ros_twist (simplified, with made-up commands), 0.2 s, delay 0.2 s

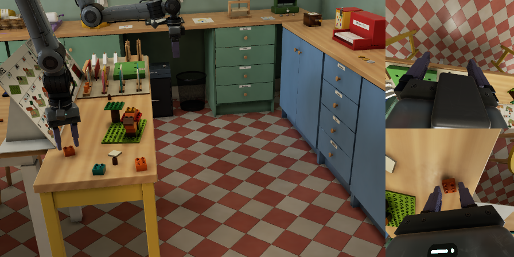R 110 -540 797, 0 0 -100, -94 -35 0, 42. L 495 171 894, 0 0 -100, 0 -100 0, 94. Base. Camera 416 -1845 1389, 6 91 -40, 100 -9 -4

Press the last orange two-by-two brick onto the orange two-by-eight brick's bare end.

right_twist: {linear: {x: 0.000, y: -0.001, z: -0.025}, angular: {x: 0.00, y: 0.00, z: 0.00}}
right_gripper: {position: 0.042}
left_twist: {linear: {x: 0.000, y: 0.000, z: 0.000}, angular: {x: 0.00, y: 0.00, z: 0.00}}
left_gripper: {position: 0.094}
cmd_vel: {linear: {x: 0.000, y: 0.000}, angular: {z: 0.00}}
